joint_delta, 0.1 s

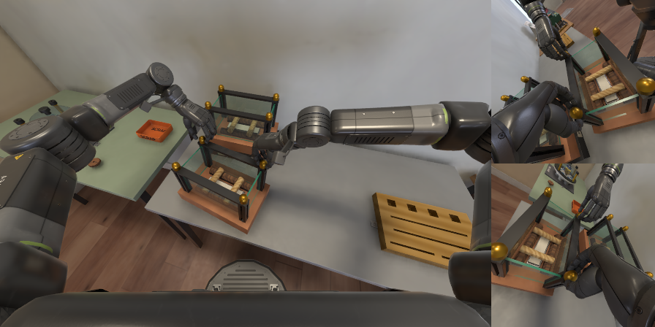R joints 98 42 -107 118 69 -45 36, 418 -59 214, 0 -1 -100, 64 77 -1, 17, tips 15 31 124, 21 62 126, 4 64 125, -13 58 121, -27 60 109. L joints 82 31 -81 58 119 -86 -83, 535 164 217, -1 -1 -100, 31 95 -1, 31, tips 15 -24 124, 21 -70 125, 4 -70 126, -13 -70 121, -28 -72 109. Torso joints 368. Base. Head 0 51. Camera 71 0 654, 62 0 -79, 0 -100 0

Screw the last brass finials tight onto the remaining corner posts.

R497497506510466475565485t505521493i499487496m500493497r500500500 L499500500500500500500499t500500500i500500500m500500500r500500500l500500500 B500500500 E500500
